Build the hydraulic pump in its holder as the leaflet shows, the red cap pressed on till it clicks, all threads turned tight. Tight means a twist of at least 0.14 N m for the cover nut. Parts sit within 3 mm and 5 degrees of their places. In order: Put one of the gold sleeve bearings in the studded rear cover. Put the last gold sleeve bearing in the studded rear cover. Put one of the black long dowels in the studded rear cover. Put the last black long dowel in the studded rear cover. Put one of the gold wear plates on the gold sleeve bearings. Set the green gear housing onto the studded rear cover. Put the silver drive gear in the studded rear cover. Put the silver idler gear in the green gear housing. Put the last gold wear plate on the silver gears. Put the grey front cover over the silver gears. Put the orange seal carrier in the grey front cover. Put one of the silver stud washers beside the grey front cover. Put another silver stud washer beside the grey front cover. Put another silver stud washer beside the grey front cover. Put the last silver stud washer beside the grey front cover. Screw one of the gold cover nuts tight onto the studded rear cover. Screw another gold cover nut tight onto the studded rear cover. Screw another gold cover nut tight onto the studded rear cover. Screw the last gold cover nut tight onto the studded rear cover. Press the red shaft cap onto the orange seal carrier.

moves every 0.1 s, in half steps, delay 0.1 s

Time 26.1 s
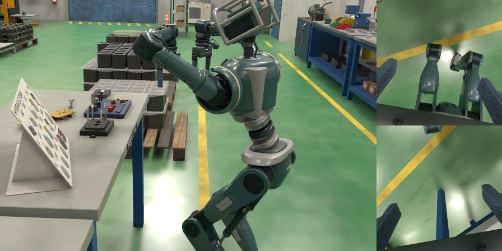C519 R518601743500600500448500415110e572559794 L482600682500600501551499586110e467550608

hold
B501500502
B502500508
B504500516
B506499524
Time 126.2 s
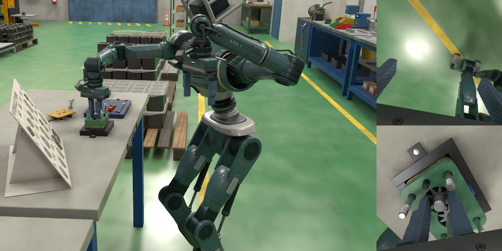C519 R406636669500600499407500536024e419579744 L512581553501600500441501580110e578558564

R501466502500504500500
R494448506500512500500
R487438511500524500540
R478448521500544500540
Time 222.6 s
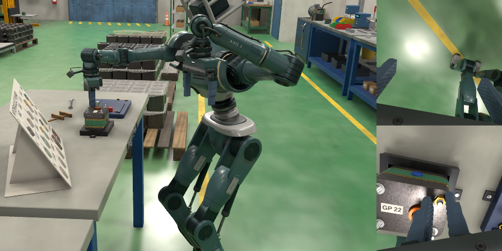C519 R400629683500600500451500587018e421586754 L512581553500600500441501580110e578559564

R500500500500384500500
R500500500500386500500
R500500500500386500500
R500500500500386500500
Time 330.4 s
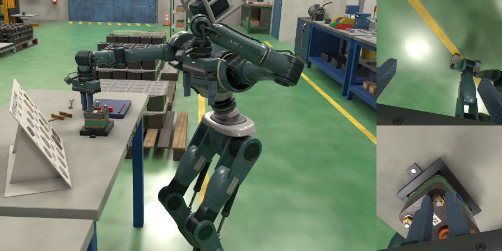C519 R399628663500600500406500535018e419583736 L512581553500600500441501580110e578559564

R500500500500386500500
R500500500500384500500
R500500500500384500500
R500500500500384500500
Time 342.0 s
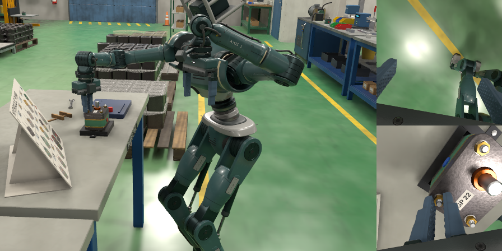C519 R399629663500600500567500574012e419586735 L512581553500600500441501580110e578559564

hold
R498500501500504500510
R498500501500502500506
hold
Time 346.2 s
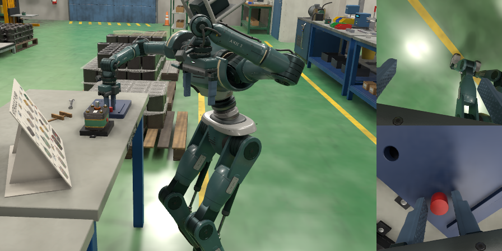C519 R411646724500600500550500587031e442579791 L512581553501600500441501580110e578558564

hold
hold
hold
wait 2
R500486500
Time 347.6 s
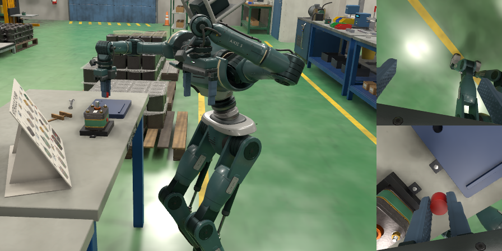C519 R409623707500600500542500591021e433578781 L512581553501600500441501580110e578558564

R489468396501486502500e451496398
R492476405500486500500
R493482420500488500500
R493490439498490501500
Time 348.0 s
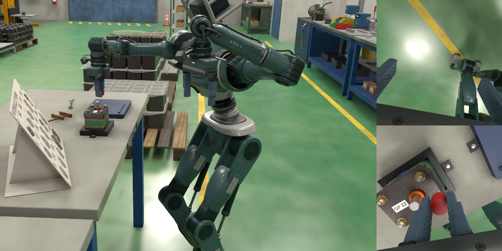C519 R407617685501600501532499595021e422577759 L511581553501600500441501580110e578558564

R496498459498494501500
R497504480
R499508492500498500500
hold
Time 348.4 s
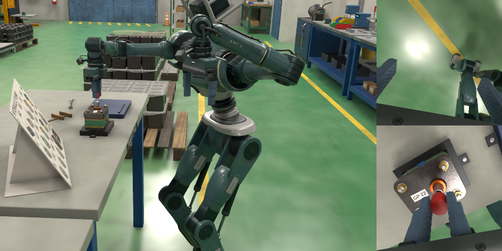C519 R406617677500600500528500596021e420577750 L512581553500600500441501580110e578558564

R500502500
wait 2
R500504500
R500508500
R498516501500502500500
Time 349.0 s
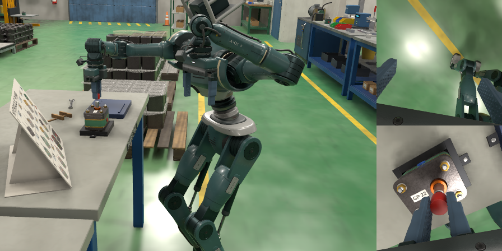C519 R407618677500600500528500596021e420577750 L512581553501600500441501580110e578558564

R498520501
R500526500
R502528499
R500530500
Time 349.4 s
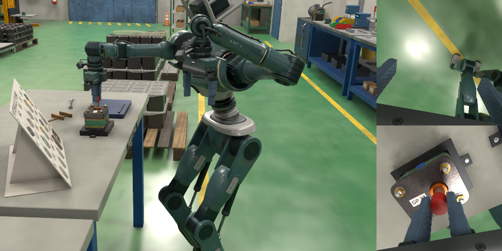C519 R406621677500600500528500596021e420579750 L512581553500600500441501580110e578558564

R500522500
R500522500
R500528500
R500528500
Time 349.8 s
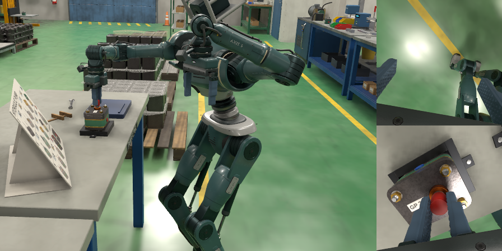C519 R406625677500600500528500596021e420580750 L512581553500600500441500580110e578558564

R500530500
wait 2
R498524501
R498518501
R500510500
R500502500
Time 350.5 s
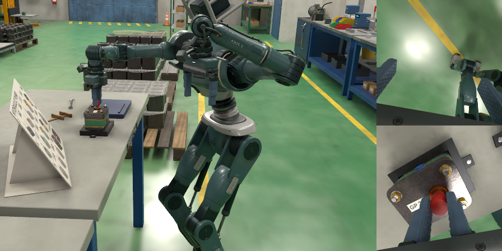C519 R406625677500600500528500596021e420581750 L512581553500600500441500580110e578558564

R500498500
R500496500
hold
hold
R500496500501500502510
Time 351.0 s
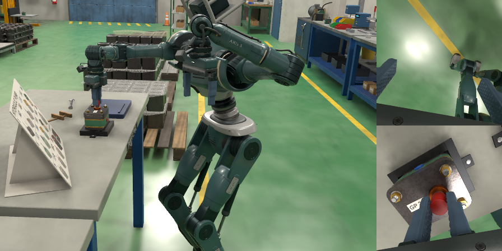C519 R406624677500600500528500596021e420580750 L511581553501600500441501580110e578558564

hold
R500498500500500500500
hold
hold
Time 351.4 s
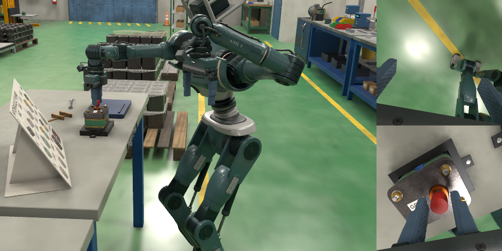C519 R406624677500600500528500596031e420580750 L512581553500600500441501580110e578558564

hold
R500484500
R501464502
R504440511e499466509
R511426524500500500540e500448519
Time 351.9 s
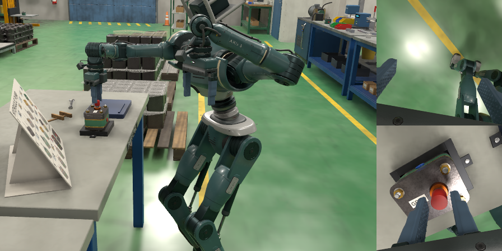C519 R406620677500600500528500596031e420579750 L511581553501600500441501580110e578558564

R517426543500500500540e510440539
R522436558500500500540e516450558
R531452576500500500537e524470568
R536462585
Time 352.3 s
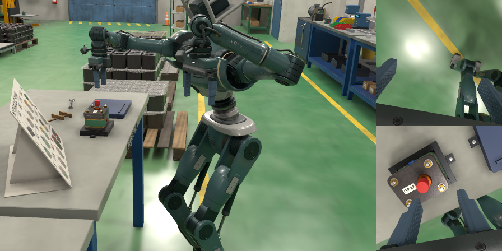C519 R410605686499600500528500596052e422567758 L512581553501600500441501580110e578558564

R534472584501500497500
R529478570
R520486550
R513490530
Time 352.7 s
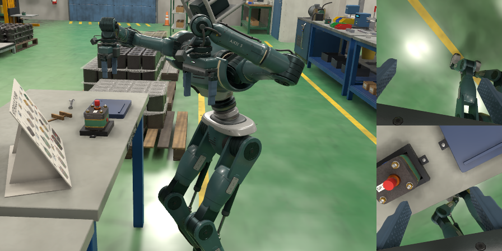C519 R417598703500600500528500596080e429566774 L512581553500600500441501580110e578558564

R505496513
hold
hold
hold
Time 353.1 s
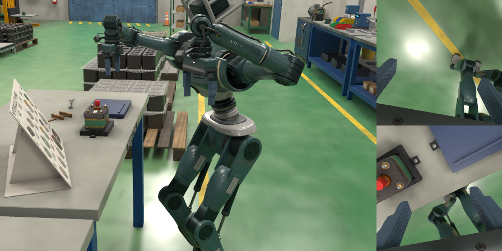C519 R419596707500600500528500596080e431566778 L512581553500600500441501580110e578558564

hold
R500500500
hold
hold
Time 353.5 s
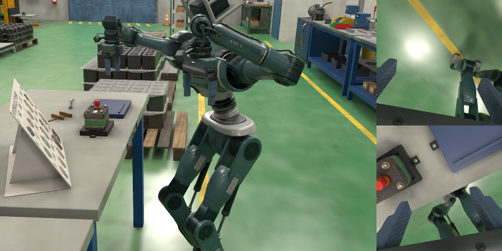C519 R419596707500600500528500596080e431566777 L512581553501600500441501580110e578558564

hold
hold
hold
hold
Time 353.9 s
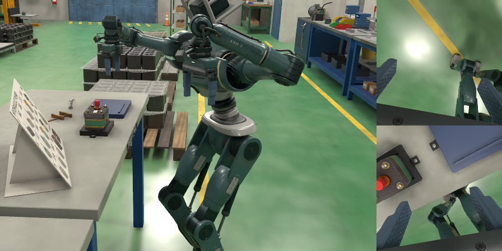C519 R419596707500600500528500596080e431566777 L512581553501600500441501580110e578558564

done
